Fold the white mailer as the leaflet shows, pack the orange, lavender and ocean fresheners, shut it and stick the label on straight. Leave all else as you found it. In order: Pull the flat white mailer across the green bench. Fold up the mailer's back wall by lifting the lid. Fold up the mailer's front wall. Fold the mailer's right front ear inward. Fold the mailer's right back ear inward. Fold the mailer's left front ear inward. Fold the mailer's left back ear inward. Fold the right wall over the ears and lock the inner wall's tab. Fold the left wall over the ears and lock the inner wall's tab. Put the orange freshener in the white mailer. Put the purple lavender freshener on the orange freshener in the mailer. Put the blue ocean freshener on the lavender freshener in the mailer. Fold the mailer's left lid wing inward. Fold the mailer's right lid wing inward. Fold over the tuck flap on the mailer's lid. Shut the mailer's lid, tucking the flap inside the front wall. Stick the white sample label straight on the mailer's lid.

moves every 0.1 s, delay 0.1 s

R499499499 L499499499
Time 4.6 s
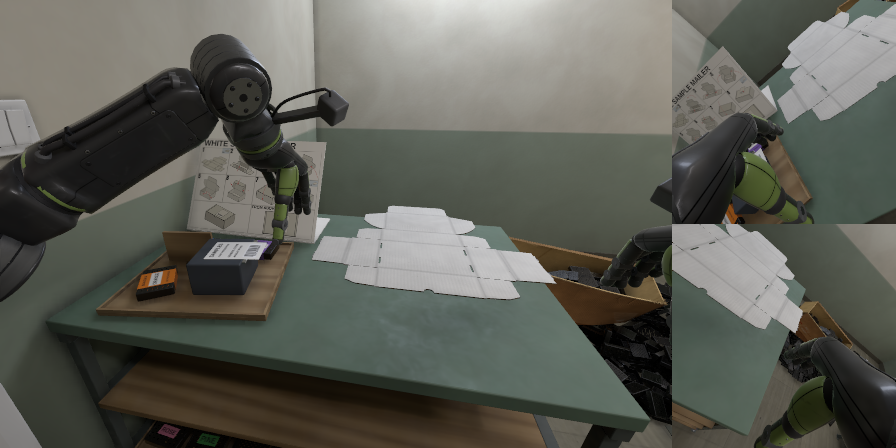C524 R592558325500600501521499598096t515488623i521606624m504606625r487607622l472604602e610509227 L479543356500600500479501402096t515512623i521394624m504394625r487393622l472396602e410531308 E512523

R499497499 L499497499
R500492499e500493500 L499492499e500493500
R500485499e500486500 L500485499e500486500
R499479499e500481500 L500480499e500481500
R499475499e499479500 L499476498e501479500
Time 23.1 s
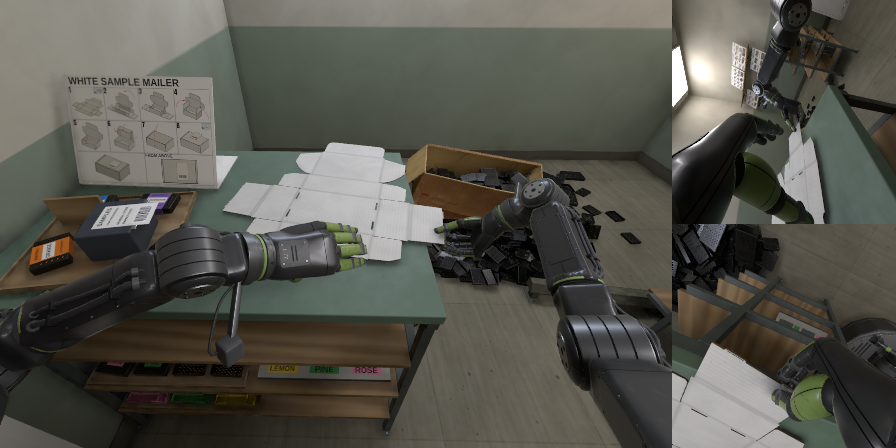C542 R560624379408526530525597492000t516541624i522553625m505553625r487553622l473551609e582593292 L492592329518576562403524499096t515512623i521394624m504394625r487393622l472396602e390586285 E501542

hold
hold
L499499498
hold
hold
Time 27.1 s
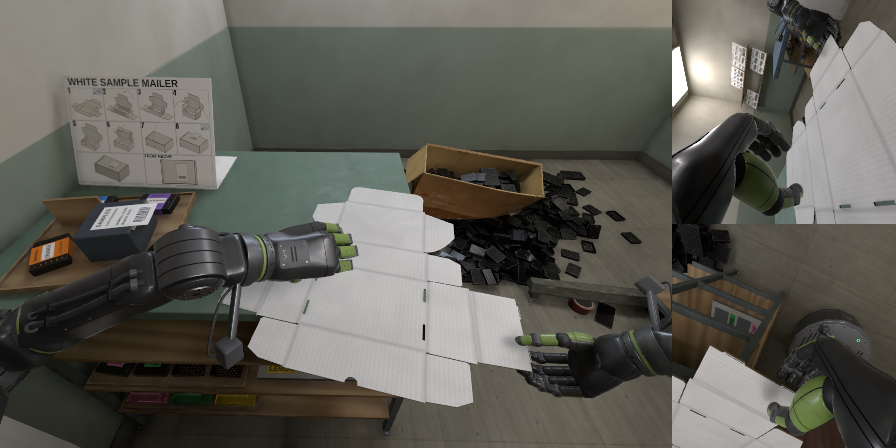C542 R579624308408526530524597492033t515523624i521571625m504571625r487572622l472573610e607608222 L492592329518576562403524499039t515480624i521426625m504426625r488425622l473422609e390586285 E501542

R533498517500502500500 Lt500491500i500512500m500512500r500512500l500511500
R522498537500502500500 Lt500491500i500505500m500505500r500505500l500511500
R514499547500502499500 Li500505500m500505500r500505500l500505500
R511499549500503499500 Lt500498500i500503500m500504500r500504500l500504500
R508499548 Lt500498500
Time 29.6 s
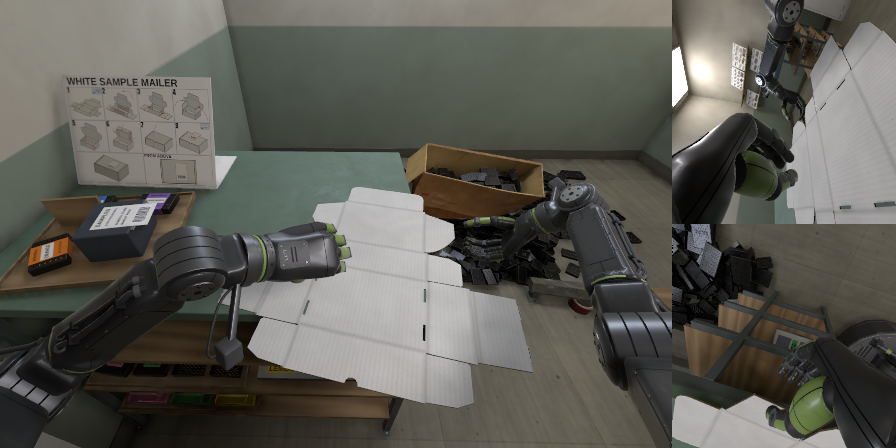C542 R579624380412526540524597489039t515520624i521574625m504574625r488574621l472576610e591588290 L492592329519576562403524499008t515464625i521442625m504442625r488441622l472439609e398599282 E501542

Le533531490
Le535528490
Le531522491
hold
hold
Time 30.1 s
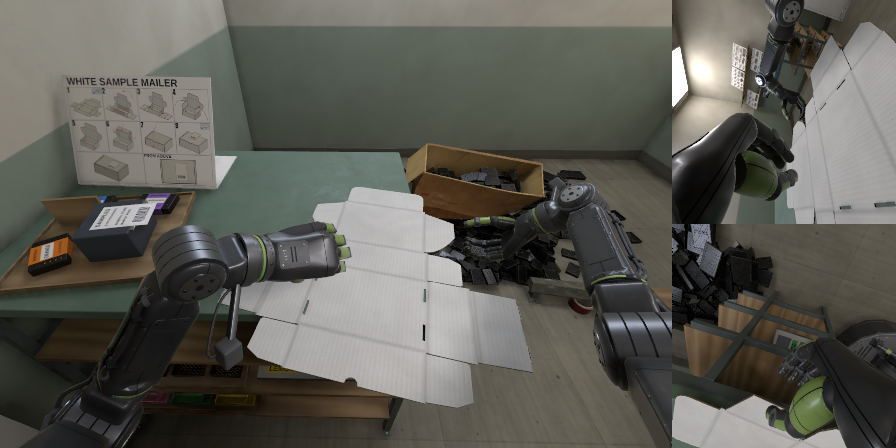C542 R579624380412526540523597489039t515520624i521574625m504574625r488574621l472576610e591588290 L492592329519576562403525499008t515464625i521442625m504442625r488441622l472439609e415615276 E501542

hold
R486499503
R474499508501501500500
R469499511
R471499511t500504500i500495500m500495500r500495500l500496500
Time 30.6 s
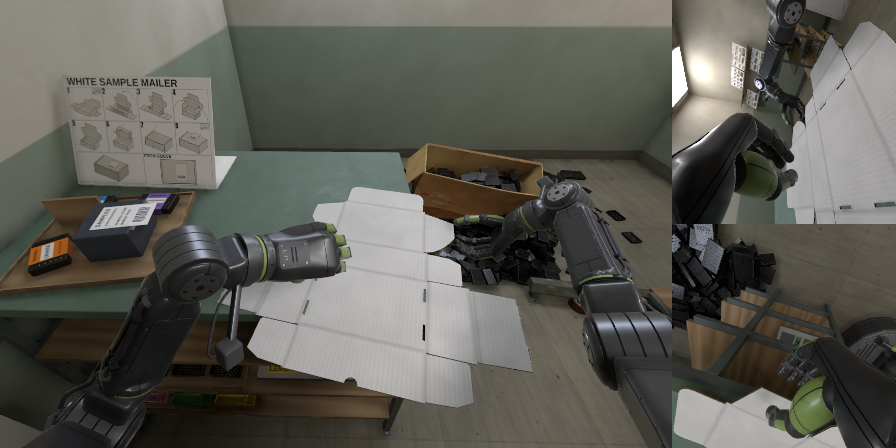C542 R572625382412526541523597490039t515520624i521574625m504574625r488574621l472576610e588589290 L492592329518576563403524499008t515464625i521442625m504442625r488441622l472439609e416615276 E501542

R475499510i500491500
R479498508t500504500i500496500r500495500l500496500
R488498504t500504500i500496500m500495500r500495500l500495500
Ri500498500l500495500
Rt500503500
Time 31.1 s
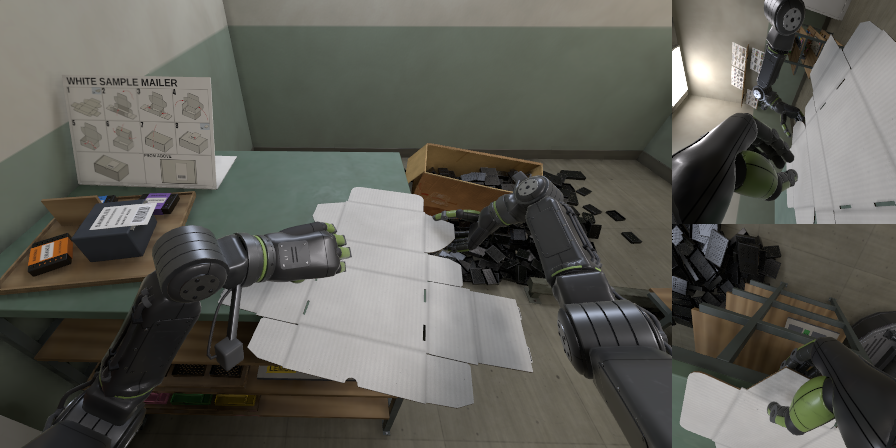C542 R562625387412526541523597489027t515525624i521567625m504567625r488567621l472570610e582589294 L492592329518576563403524499008t515464625i521442625m504442625r488441622l472439609e416615276 E501542

Rt500503500i500496500m500495500r500495500l500494500
Rt500503500i500496500l500494500
Rt500504500i500496500m500495500r500495500l500494500
Rt500504500i500496500m500495500r500495500l501494500
Rt500504500i500496500m500495500r500495500l501494500
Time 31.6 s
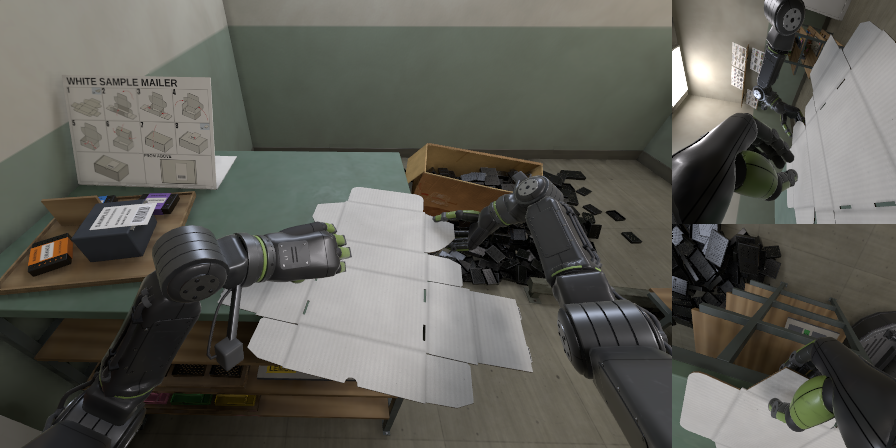C542 R562625387412526541523597489016t515530624i521561625m504561625r488561622l472561610e582589294 L492592329518576563403524499008t515464625i521442625m504442625r488441622l472439609e416615276 E501542

Rt500504500i500496500m500495500r500495500l500494500
Rt500504500i500496500m500495500r500495500l500498499
Rt500504500i500496500m500495500r500495500l500500499
Rt500504500i500495500m500495500r500496500
Rt499504500i500495500l500501500
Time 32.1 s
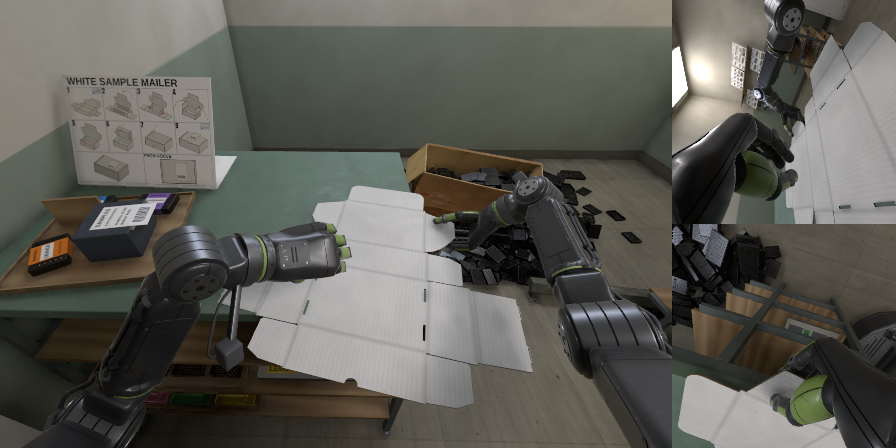C542 R562625387412526541523597489003t516536624i521555625m504553625r488553622l472557609e582589294 L492592329518576563403524499008t515464625i521442625m504442625r488441622l472439609e416615276 E501542

Rt500505499i500498499
Rt502518493i499493496m501495497r500497498
Rt504529486i498487493m501492495r501495498l500499500
Rt504532483i498485492m501491494r501494497
Rt504531484i499484492m501489494
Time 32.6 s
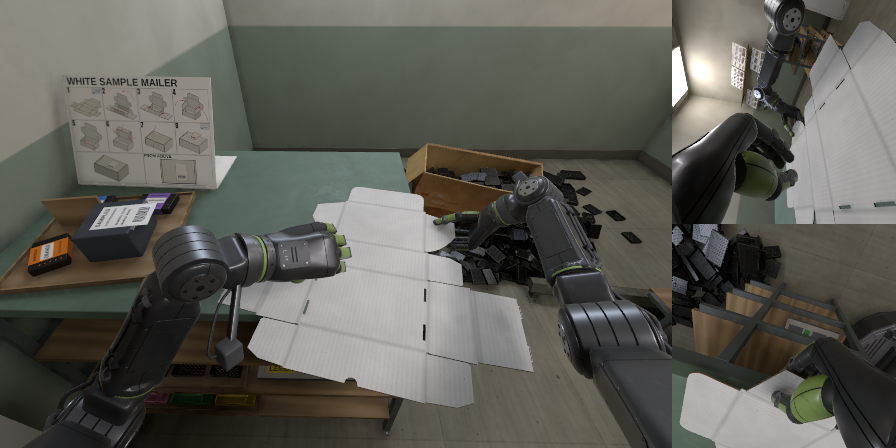C542 R562625387412526541523597490000t515540623i519552624m504552625r487553622l472557609e582589294 L492592329518576563403524499008t515464625i521442625m504442625r488441622l472439609e416615276 E501542

Rt504530485l500499500
hold
Ri497485493
hold
hold
R487470508510495498500
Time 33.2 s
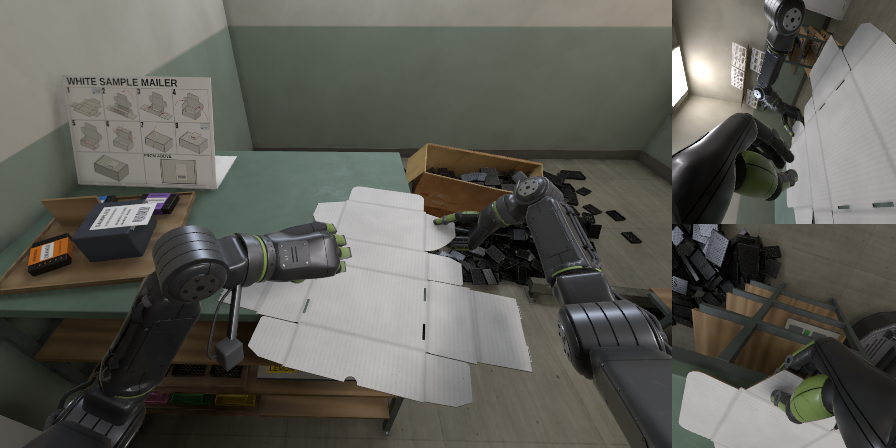C542 R562625387412526541523597490000t517539624i526551624m505551625r488552622l472556609e582589294 L492592329518576563403524499008t515464625i521442625m504442625r488441622l472439609e416615276 E501542

R475445518520489496500
R470452522517486497500
R472476521508487499500
R481489513503492499500
R493496503501497499500i494484492l500499500
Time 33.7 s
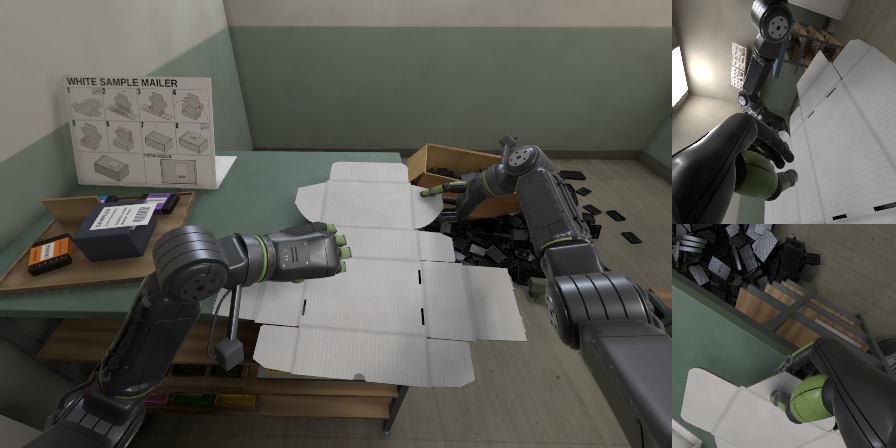C542 R550607396407521529526595515000t517539624i526551624m505551625r488551621l472556609e576579302 L492592329518576563403524499008t515464625i521442625m504442625r488441622l472439609e416615276 E501542

hold
hold
hold
Ri502484493l500499500
L500504501
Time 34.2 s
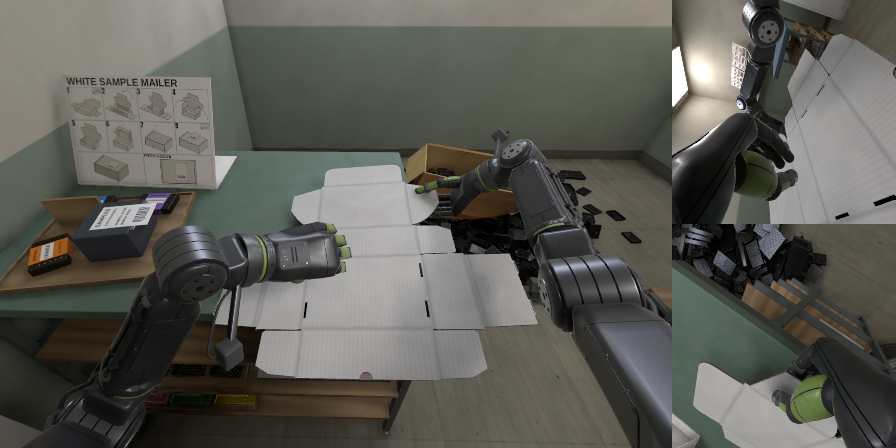C542 R548607397406521527526595517000t515540623i517552624m504551625r488550621l472555609e574576303 L492592329518576563403524499008t515464625i521442625m504442625r488441622l472439609e416615276 E501542

L505516506
R500498498 L510528511e505511486
L511533512500501500500e506512484
L510534511e505510485
Rt500531484i492484492l500499500 L508534511
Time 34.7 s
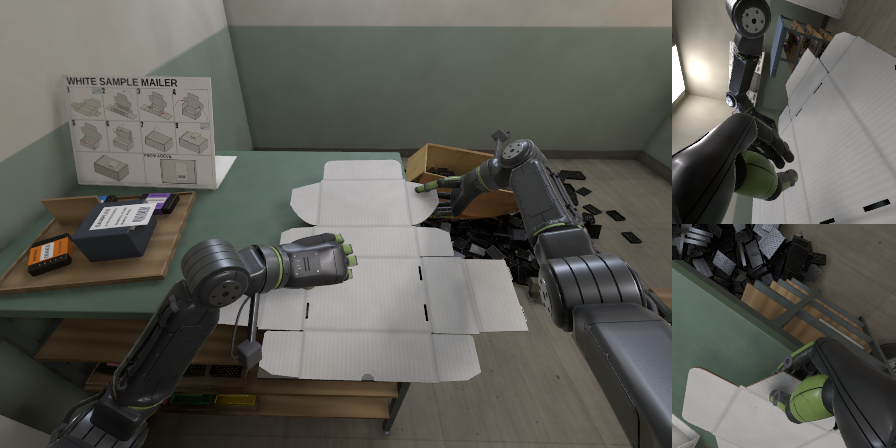C542 R549607397406521527526595517000t518539624i527550624m505551625r488551621l472554609e574576303 L495603333519576562403524500008t515464625i521442625m504442625r488441622l472439609e417619271 E501542

L505531509
R499499498503500500500 L502521504
R499500497505500500500 L500512500
R499500496506500500500 L500509499501500500500
R498499496506500500500 L499510499t501501500
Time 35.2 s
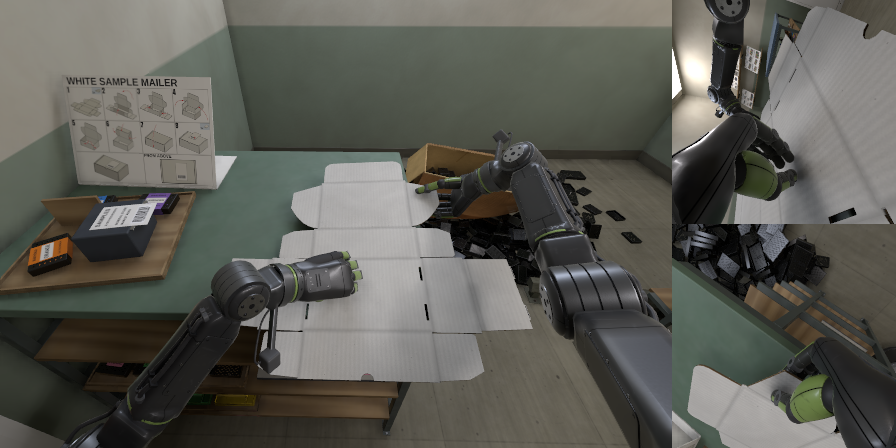C542 R549607396406520528526594521000t517540623i521552625m504551625r488551621l472553609e576580301 L498617337519576562403524500007t514464624i521442625m504442625r488441622l472439609e418622265 E501542

R498500496505499501500 L499510499
R498500497504499501500i498484492m500489494l501499500 L499510500
L499508500
Lt504503501
R498497499500500500500 Li501501500
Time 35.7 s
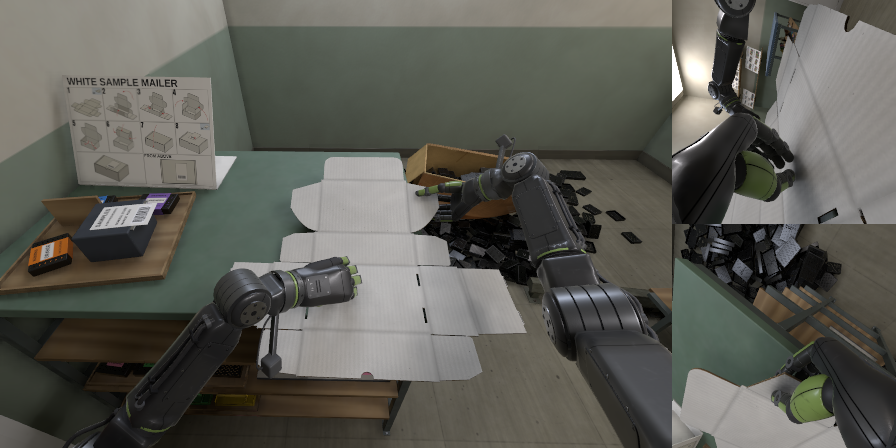C542 R549608396406518529526592529000t516539624i525550624m502551625r487552622l472554610e577586298 L498620337519575564403524500006t512463624i521441625m504442625r488441622l472439609e417622263 E501542

Lt505504501
hold
Ri494485492m504489494r501494497l501497499 Lt506504501i500501500
L500507498
L500510498t506504502
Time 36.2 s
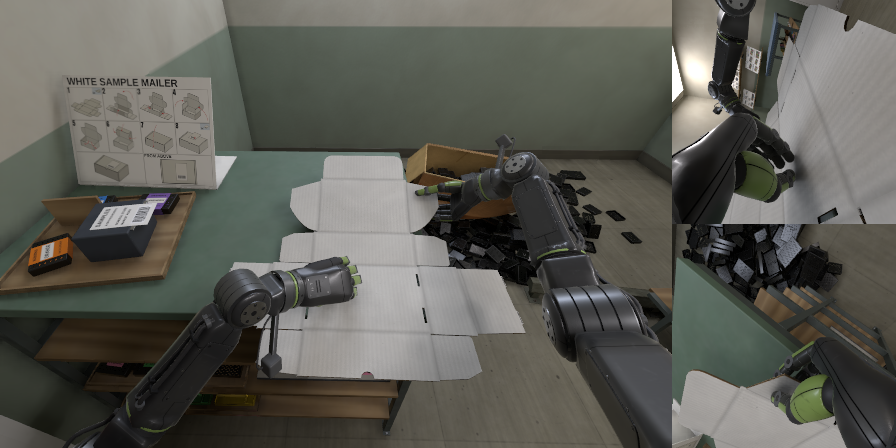C542 R549608396406518529526592530000t516539624i524550624m503551625r487552622l473554610e577586298 L498620338519575564403524500007t513463623i521442625m504442625r488441622l472439609e417622263 E501542

Ri499486493 L499511499t507504502
Ri500487494m497489494l502497499 L499512499t508504502
L499513499t509505502
L500514499i501501500
L500515499t510506502
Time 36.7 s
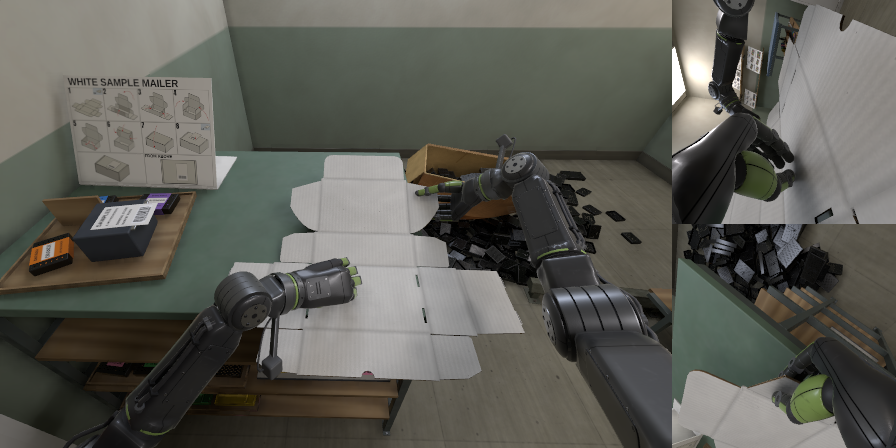C542 R549607396406518529526592530000t515539623i520551624m503552625r487553622l472554610e577586299 L498620338519574565403525500006t512463624i521441625m504442625r488441622l472439609e417623263 E501542

Lt511506502
hold
L500516500t512507502
hold
Lt513507502i501501500
Lt514507502
Ri500488494m504488493l503496498 Lt514508502
Lt515508502i501501500
L499516499
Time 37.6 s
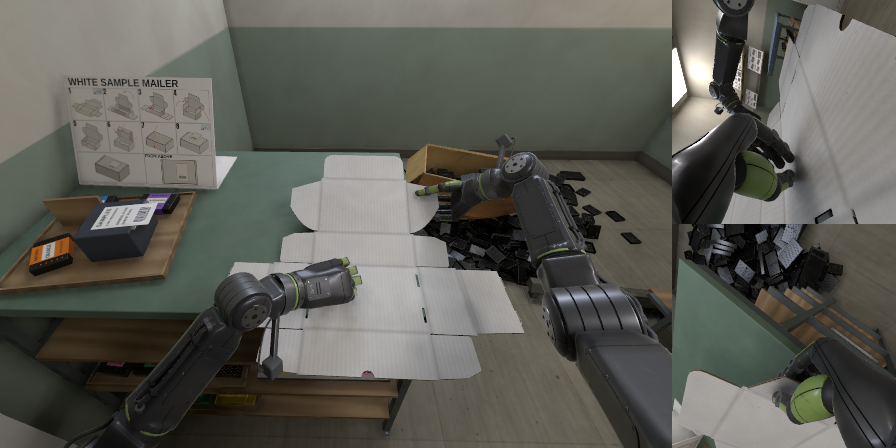C542 R549607396406518529526592530000t515539623i521551624m503552625r487553622l472554610e577586299 L498620338519573565403525500006t512463624i521442626m504442625r488441622l472439609e417623263 E501542

Ri497487494m497489494l501497499 Lt516508502
hold
Rt502525489i499489495m497490494r501495498l501498499 Lt517508502
R497499500t501510496i503495498m500497498r500498499l501499500 Lt517509502
R495498501499499499500t501499500i504500500m502500500r500501500l501501500
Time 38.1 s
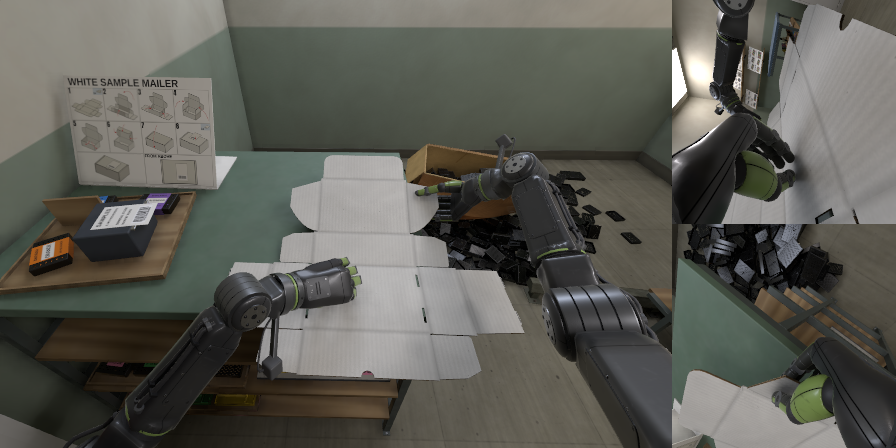C542 R549607396406517529526592530000t515539624i518551624m507552625r487553622l472554609e577586299 L498620338519573565403525500006t513463624i521442626m504442625r488441622l472439609e417623263 E501542

R495490497505499499500t500497500i501503500m502502500r500503500l500502500 Lt518509502
R495481492511499499500t500499500i501501500m501500500r500501500l500501500
R491475486514497498500t500498500i501503500m501502500r500502500l500502500e514520482 Lt519509501
R485470481516494496500t500495500i500507500m500506500r500508500l500507500 Lt519510501
R484473479516495497500t500483501i501517501m499519500r500522500l499519499 Lt520510501
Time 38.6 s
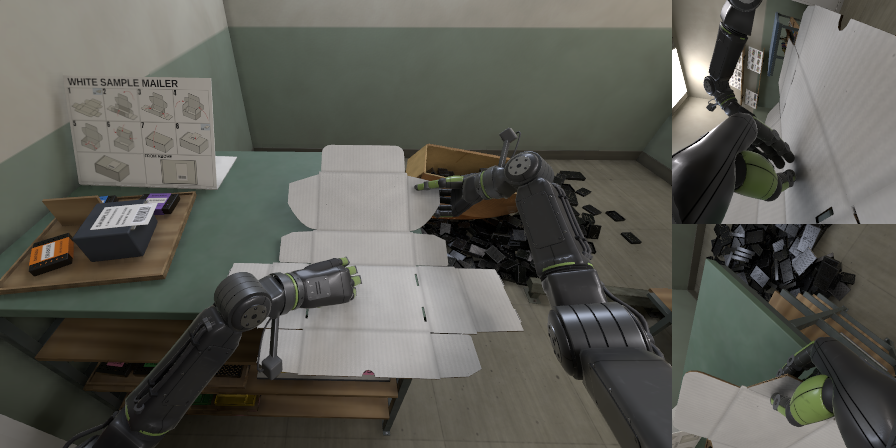C542 R547600393406516529528586543002t516536624i522553624m509554626r487556622l472557610e581591294 L498620338519573566403525500007t513464624i521442626m504442625r488441622l472439609e417623263 E501542

R487477479516498499500i500519501m498518500r500520499l500519499
R488479477517500500500i499516501m497514500r501512499l501515498 Lt520509502
R488479477517500500500t499500500i498505500m495503499r500498500 Li500499499
R489482476517500500500t499493500i498511500m495510499r500504500l503509498
R491484473518500500500i499508500m496510499r500505500l502507499
